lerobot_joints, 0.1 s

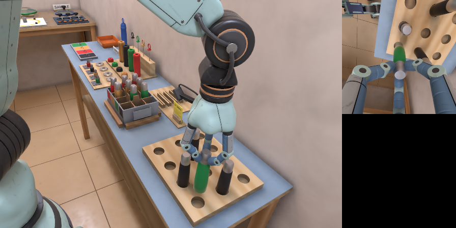R joints 49 4 114 10 55 -16, 256 -292 161, 0 0 -100, 79 -61 0, 18, tips 0 -15 145, 16 9 145, -15 9 145. Torso joints 200. Base. Camera -93 -438 518, 68 47 -57, 60 -80 5
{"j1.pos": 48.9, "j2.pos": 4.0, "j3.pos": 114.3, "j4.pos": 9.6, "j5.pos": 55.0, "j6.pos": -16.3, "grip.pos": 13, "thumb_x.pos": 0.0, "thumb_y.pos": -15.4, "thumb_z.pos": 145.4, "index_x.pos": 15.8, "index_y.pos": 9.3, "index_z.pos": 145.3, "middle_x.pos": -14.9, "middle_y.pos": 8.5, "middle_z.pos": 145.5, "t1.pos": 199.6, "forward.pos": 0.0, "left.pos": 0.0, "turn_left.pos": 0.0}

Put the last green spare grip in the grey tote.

{"j1.pos": 47.5, "j2.pos": -0.4, "j3.pos": 110.6, "j4.pos": 8.6, "j5.pos": 63.0, "j6.pos": -13.3, "grip.pos": 2, "thumb_x.pos": 0.0, "thumb_y.pos": 1.4, "thumb_z.pos": 136.1, "index_x.pos": -5.6, "index_y.pos": -3.4, "index_z.pos": 131.4, "middle_x.pos": 6.1, "middle_y.pos": -3.5, "middle_z.pos": 132.4, "t1.pos": 199.6, "forward.pos": 0.1, "left.pos": 0.0, "turn_left.pos": 0.0}
